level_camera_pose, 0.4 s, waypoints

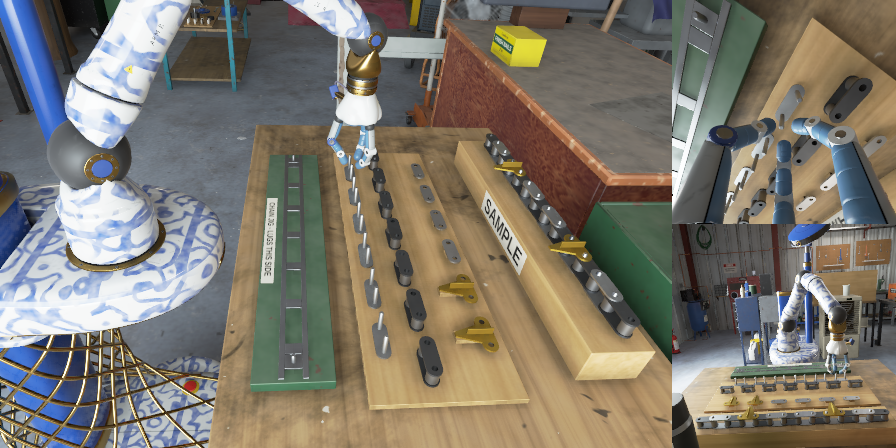R 63 472 856, -2 100 0, 100 2 7, 22, tips 0 -19 147, 16 9 146, -17 10 146. Base. Camera 533, 3 60 80, 100 -5 0
R516618464498600500600502507022t500500500i500500500m500500500 B500500500

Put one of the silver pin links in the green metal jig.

R516618464499600500600501507021t500503500i498499500m501499500
